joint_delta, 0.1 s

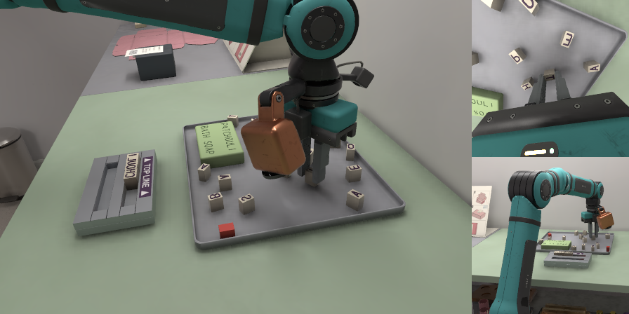R joints 0 17 86 0 76 135, 828 -1 33, 0 0 -100, 71 -71 0, 19. Camera 769 -464 349, -10 85 -52, 99 7 -8

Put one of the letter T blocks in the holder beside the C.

R500490483500528485481
